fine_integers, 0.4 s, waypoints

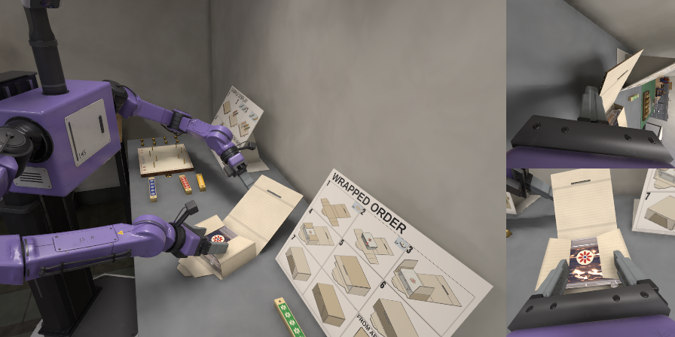R 530 -176 63, 53 66 -53, 79 -61 3, 82. L 615 77 82, 63 -43 -65, 18 -73 66, 0. Base. Camera 696 -858 647, -8 88 -46, 99 11 3
53018,-17604,6328,-21879,-10911,-12332,8220,61456,7689,8196,23442,5269,7525,0,0,0,0

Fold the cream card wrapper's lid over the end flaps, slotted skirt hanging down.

52976,-17782,4981,-22076,-10834,-11762,8240,58898,4555,13736,25346,1504,8121,0,0,0,4
